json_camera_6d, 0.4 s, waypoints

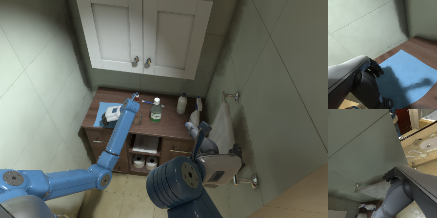R 150 91 626, 5 -36 93, 88 45 13, 136, tips 21 -16 175, 30 148 177, 6 149 178, -18 150 173, -40 147 146. L -336 77 1451, -7 52 85, 99 14 0, 89, tips 21 -11 177, 30 -122 178, 6 -122 178, -18 -123 173, -39 -126 155. Camera 1447, 7 -66 -75
{"right": {"position": [0.150, 0.091, 0.626], "rotation": [0.468, -0.816, -0.339, 0.882, 0.452, 0.130], "gripper": 0.136, "thumb": [0.021, -0.016, 0.175], "index": [0.030, 0.148, 0.177], "middle": [0.006, 0.149, 0.178], "ring": [-0.018, 0.150, 0.173], "little": [-0.040, 0.147, 0.146]}, "left": {"position": [-0.336, 0.077, 1.451], "rotation": [0.121, -0.843, 0.524, 0.990, 0.141, -0.003], "gripper": 0.089, "thumb": [0.021, -0.011, 0.177], "index": [0.030, -0.122, 0.178], "middle": [0.006, -0.122, 0.178], "ring": [-0.018, -0.123, 0.173], "little": [-0.039, -0.126, 0.155]}}

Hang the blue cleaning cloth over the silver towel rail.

{"right": {"position": [0.150, 0.091, 0.626], "rotation": [0.468, -0.816, -0.339, 0.883, 0.452, 0.130], "gripper": 0.136, "thumb": [0.021, -0.015, 0.175], "index": [0.030, 0.148, 0.177], "middle": [0.006, 0.149, 0.178], "ring": [-0.018, 0.150, 0.173], "little": [-0.040, 0.147, 0.146]}, "left": {"position": [-0.338, 0.097, 1.474], "rotation": [0.121, -0.844, 0.523, 0.990, 0.141, -0.002], "gripper": 0.089, "thumb": [0.021, -0.011, 0.177], "index": [0.030, -0.122, 0.178], "middle": [0.006, -0.122, 0.178], "ring": [-0.018, -0.123, 0.173], "little": [-0.039, -0.126, 0.155]}}
